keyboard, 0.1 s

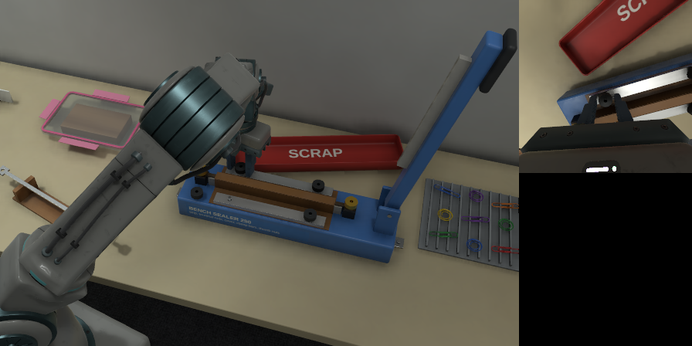R -22 868 786, 1 100 0, 88 -1 -47, 32. Base. Camera 951, 1 75 66, 100 -2 0

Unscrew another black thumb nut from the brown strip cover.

> z3
